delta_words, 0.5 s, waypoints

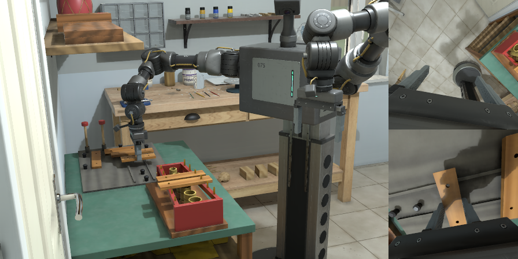R -267 686 1868, 0 100 -1, -27 1 96, 41. L 322 375 1164, 0 100 0, -72 0 70, 110. Base. Camera 740, -1 29 96, 100 3 0

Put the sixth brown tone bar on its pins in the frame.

R right 102 up 79 near 165 ccw 1 close 8 L near 1 tipaway 0 B500500500
